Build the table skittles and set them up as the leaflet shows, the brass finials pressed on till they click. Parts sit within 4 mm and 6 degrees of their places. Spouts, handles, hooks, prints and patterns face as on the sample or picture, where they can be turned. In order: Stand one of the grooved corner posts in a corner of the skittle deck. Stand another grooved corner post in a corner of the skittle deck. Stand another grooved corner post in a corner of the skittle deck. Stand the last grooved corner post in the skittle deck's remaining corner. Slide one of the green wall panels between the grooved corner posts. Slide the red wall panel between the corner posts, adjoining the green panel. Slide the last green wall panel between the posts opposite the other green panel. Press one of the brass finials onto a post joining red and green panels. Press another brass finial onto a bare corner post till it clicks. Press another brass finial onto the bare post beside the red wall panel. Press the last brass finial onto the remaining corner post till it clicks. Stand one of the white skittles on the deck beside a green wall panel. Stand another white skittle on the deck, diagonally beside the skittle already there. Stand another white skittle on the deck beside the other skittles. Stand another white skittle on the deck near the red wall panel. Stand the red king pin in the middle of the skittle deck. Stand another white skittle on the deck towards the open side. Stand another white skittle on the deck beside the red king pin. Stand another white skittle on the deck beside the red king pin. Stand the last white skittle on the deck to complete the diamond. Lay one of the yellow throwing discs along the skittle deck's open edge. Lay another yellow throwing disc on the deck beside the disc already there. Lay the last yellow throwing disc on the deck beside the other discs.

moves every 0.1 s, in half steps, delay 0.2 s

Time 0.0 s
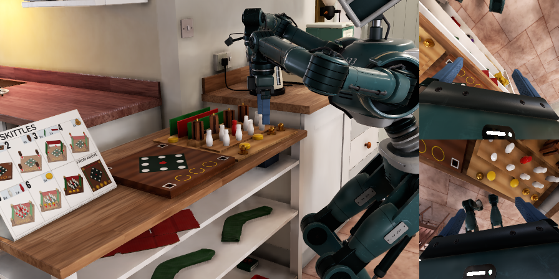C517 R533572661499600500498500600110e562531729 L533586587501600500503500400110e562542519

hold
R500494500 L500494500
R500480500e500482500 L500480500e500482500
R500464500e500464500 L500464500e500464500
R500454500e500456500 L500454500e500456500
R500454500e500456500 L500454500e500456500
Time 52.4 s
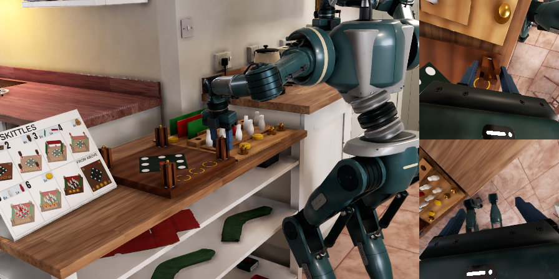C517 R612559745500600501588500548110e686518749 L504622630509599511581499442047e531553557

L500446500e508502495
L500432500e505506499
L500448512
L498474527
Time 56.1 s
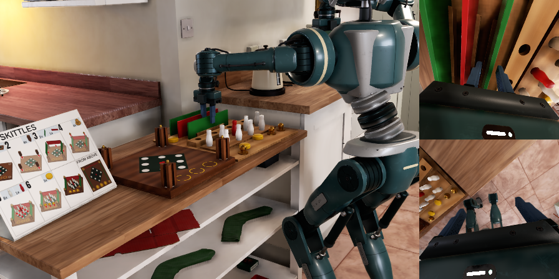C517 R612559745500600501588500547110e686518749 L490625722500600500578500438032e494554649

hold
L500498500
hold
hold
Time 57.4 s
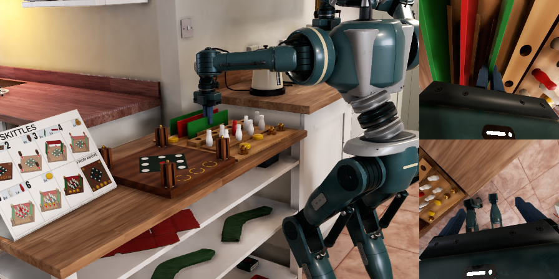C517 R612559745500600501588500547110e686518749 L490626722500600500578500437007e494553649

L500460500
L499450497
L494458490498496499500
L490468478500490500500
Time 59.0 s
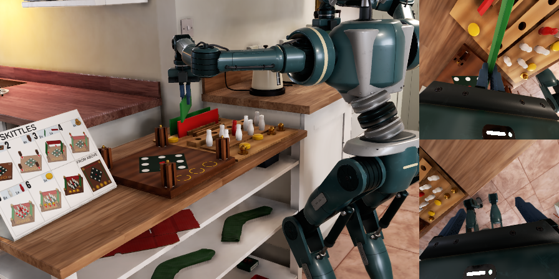C517 R612559745500600501588500547110e686518749 L470594675501600500600499496007e493545606

L458496403500464500500
L458498403500464500500e526516445
L458500403500466500500e528516454
L459500405500466500500e526514460
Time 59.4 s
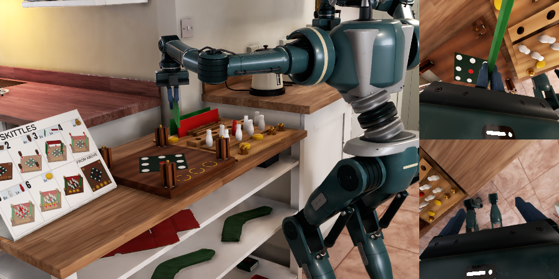C517 R612559745500600501588500547110e686518749 L460593651500600500596500527007e500548588

L459500405498466499500e524510463
L458500403497466501500e523514469
L458500403499466502500e518510474
L459502405500466500500
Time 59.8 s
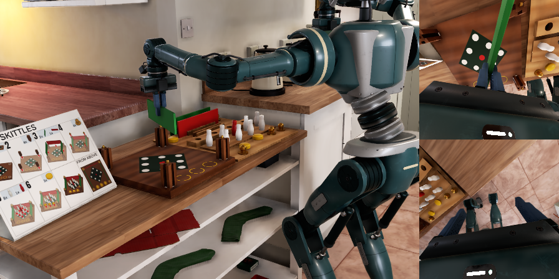C517 R612559745500600501588500548110e686518749 L451593629500600499586500551007e505551580

L459504405500466500500
L459504405500466500500
L459506408499468502500
L464510416499470502500
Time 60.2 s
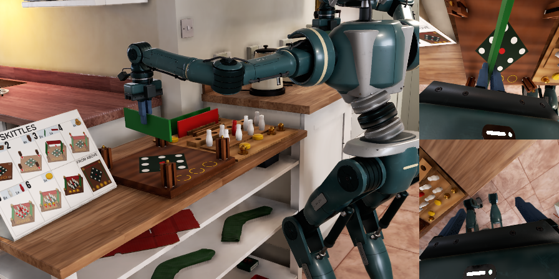C517 R612559745500600501588500548110e686518749 L443594610501600500572499569007e508552576

L475512441499482502500
L484510465499494502500
L492506486498498499500
L498502496
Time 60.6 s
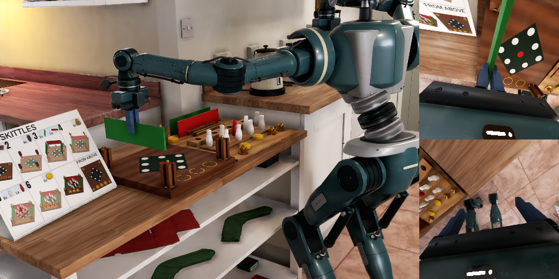C517 R612559745500600501588500547110e686518749 L436596594500600500558500581007e508551576

hold
hold
hold
L500518500e503510499
L500534500
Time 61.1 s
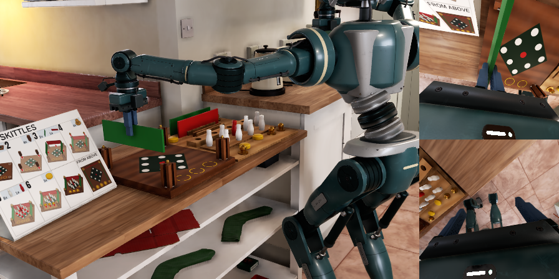C517 R612559745500600501588500547110e686518749 L436596593501600499558500581007e508551576

L499532502
L502524501
L502518501
L500516500
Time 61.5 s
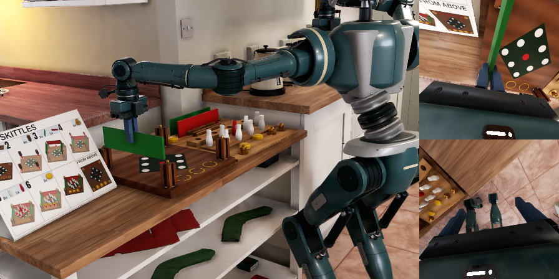C517 R612559745500600501588500548110e685518749 L436603593501600499558500581007e508552576

hold
hold
L500498500
hold
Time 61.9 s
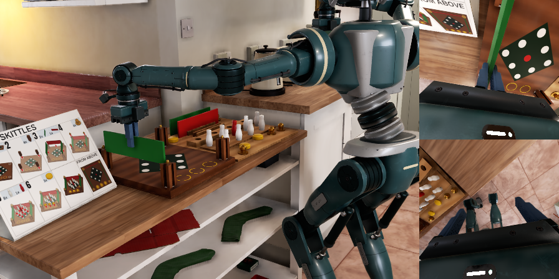C517 R612559745500600501588500548110e685518749 L436605593501600499558500581007e508553576

hold
L500514500
L500528500
L500542500
L500548500
L500546500
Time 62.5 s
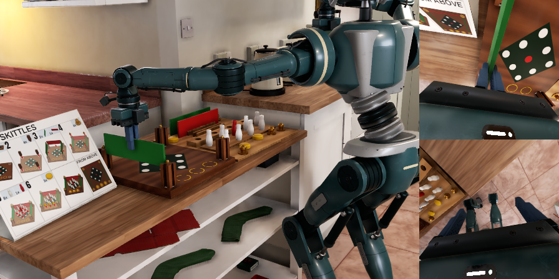C517 R612559745500600501588500548110e685518749 L436610593501600499558500581007e508553576

L499540502
L499530502e500508504
L500520500
hold
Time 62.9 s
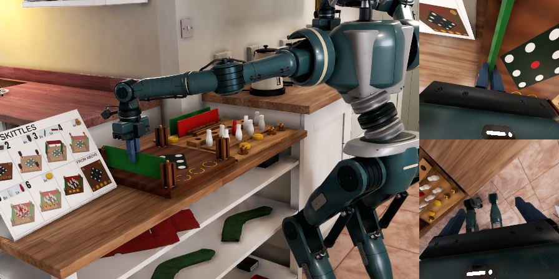C517 R612559745500600501588500548110e686518749 L436620593501600499558500581007e508553577

hold
L500500500
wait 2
L500500500500500500526
hold
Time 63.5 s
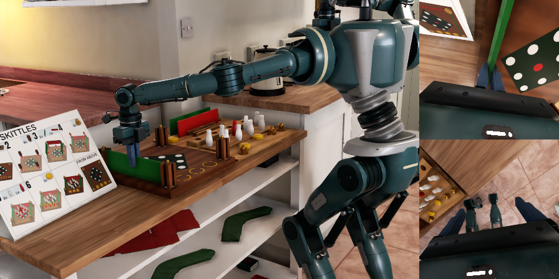C517 R612559745500600501588500547110e686518749 L436622593500600500558500581007e508554577

hold
hold
hold
hold
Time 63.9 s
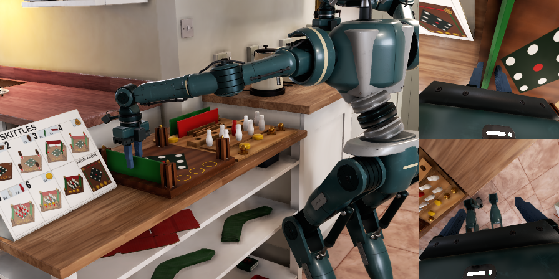C517 R612559745500600501588500547110e686518749 L436622593500600500558500581033e508554577

L500494500
L500484500
L501468498
L500452500
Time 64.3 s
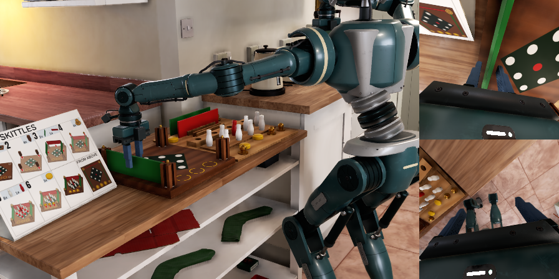C517 R612559745500600501588500547110e686518749 L436621593500600500558500581033e508554577

L503452507500504500500
L507468516500508500500
L513476536500514500500
L522474564500524500500
